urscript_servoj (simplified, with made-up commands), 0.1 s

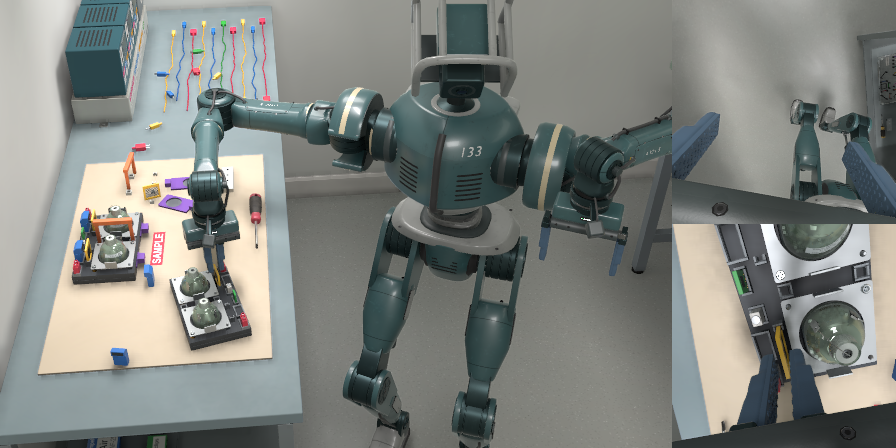R joints 77 88 -77 115 -90 90 -14, 357 -421 83, 0 0 -100, 65 -76 0, 12. L joints -13 128 36 104 131 -97 33, 365 316 323, 0 0 -100, 0 -100 0, 110. Torso joints 367. Base. Camera 1634 361 1339, -73 -29 -61, -36 93 -1
right: servoj([1.3410, 1.5376, -1.3382, 2.0012, -1.5719, 1.5781, -0.2414])
right: rq_move(226)
left: servoj([-0.2186, 2.2341, 0.6253, 1.8223, 2.2845, -1.6867, 0.5824])
left: rq_move(0)
set_torso([0.367])
set_base([0.000, 0.000, 0.0000])

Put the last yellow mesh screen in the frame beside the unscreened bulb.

right: servoj([1.3473, 1.5921, -1.3225, 2.0066, -1.5514, 1.5923, -0.2190])
left: servoj([-0.2176, 2.2341, 0.6256, 1.8233, 2.2849, -1.6870, 0.5833])
